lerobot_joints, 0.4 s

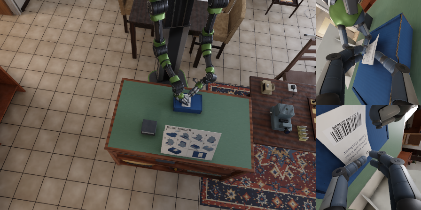R joints -14 9 78 3 -81 -39, 573 -26 102, 44 57 -69, 41 56 72, 5, tips 0 -12 146, 12 10 147, -12 10 147. L joints -3 -3 80 41 -77 -49, 499 18 118, 50 -82 -29, -54 -3 -84, 23, tips 0 21 146, 12 -19 146, -12 -19 146. Torso joints 789. Base. Camera 1313 -504 1797, -41 12 -90, 19 98 5
{"right_j1.pos": -14.2, "right_j2.pos": 8.8, "right_j3.pos": 77.9, "right_j4.pos": 3.4, "right_j5.pos": -81.2, "right_j6.pos": -39.1, "right_grip.pos": 4, "right_thumb_x.pos": 0.0, "right_thumb_y.pos": -11.7, "right_thumb_z.pos": 145.6, "right_index_x.pos": 11.5, "right_index_y.pos": 10.3, "right_index_z.pos": 146.8, "right_middle_x.pos": -11.5, "right_middle_y.pos": 10.1, "right_middle_z.pos": 146.7, "left_j1.pos": -3.0, "left_j2.pos": -2.8, "left_j3.pos": 80.2, "left_j4.pos": 41.4, "left_j5.pos": -76.7, "left_j6.pos": -48.8, "left_grip.pos": 19, "left_thumb_x.pos": 0.0, "left_thumb_y.pos": 21.2, "left_thumb_z.pos": 145.7, "left_index_x.pos": 11.5, "left_index_y.pos": -19.4, "left_index_z.pos": 146.1, "left_middle_x.pos": -11.5, "left_middle_y.pos": -19.3, "left_middle_z.pos": 146.5, "t1.pos": 789.0, "forward.pos": 0.0, "left.pos": 0.0, "turn_left.pos": 0.0}

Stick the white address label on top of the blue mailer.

{"right_j1.pos": -14.4, "right_j2.pos": 9.1, "right_j3.pos": 75.5, "right_j4.pos": 3.4, "right_j5.pos": -79.2, "right_j6.pos": -39.0, "right_grip.pos": 4, "right_thumb_x.pos": 0.0, "right_thumb_y.pos": -12.1, "right_thumb_z.pos": 146.2, "right_index_x.pos": 11.5, "right_index_y.pos": 10.6, "right_index_z.pos": 146.9, "right_middle_x.pos": -11.5, "right_middle_y.pos": 10.4, "right_middle_z.pos": 146.8, "left_j1.pos": -2.9, "left_j2.pos": -2.7, "left_j3.pos": 80.0, "left_j4.pos": 41.4, "left_j5.pos": -76.7, "left_j6.pos": -48.9, "left_grip.pos": 19, "left_thumb_x.pos": 0.0, "left_thumb_y.pos": 21.1, "left_thumb_z.pos": 145.8, "left_index_x.pos": 11.5, "left_index_y.pos": -19.5, "left_index_z.pos": 146.0, "left_middle_x.pos": -11.5, "left_middle_y.pos": -19.4, "left_middle_z.pos": 146.4, "t1.pos": 788.9, "forward.pos": 0.1, "left.pos": 0.1, "turn_left.pos": 0.0}
